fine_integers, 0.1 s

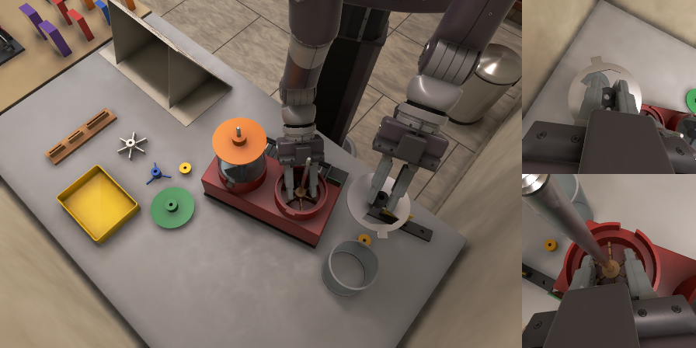R 433 -4 935, 65 26 -71, 37 -93 0, 41. L 496 124 1132, 70 -10 -70, -14 -99 0, 21. Base. Camera 756 -4 1667, -42 -12 -90, -27 96 0
43342,-367,93472,-27318,-5269,-11188,4064,49641,12438,113190,28404,-2042,11815,2149,0,0,0

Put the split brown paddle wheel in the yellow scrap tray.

43358,-397,93491,-27276,-5385,-11155,1264,49652,12437,113208,28402,-2043,11821,1232,-5,5,2
